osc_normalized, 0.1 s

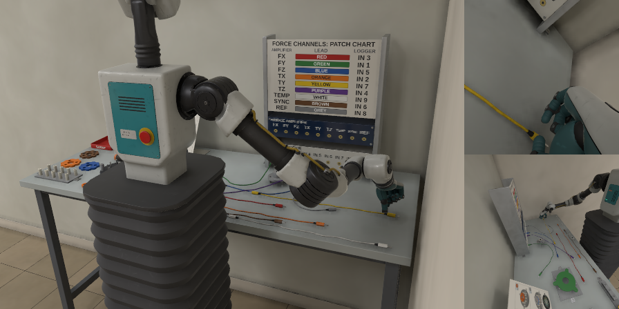R 421 -601 21, -2 -21 -98, 100 -8 -1, 10, tips 18 30 106, 18 65 108, 6 43 75, -10 40 66, -22 39 60. Base. Camera -923 -680 736, 84 41 -36, 42 -91 -5

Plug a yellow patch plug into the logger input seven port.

[-0.004, 0.006, -0.046, 0.000, 0.000, 0.000, 0.80, 0.000, 0.000, 0.000, 0.000, 0.000, 0.000, 0.000, 0.000, 0.000, 0.000, 0.000, 0.000, 0.000, 0.000, 0.000, 0.000, 0.000, 0.000]
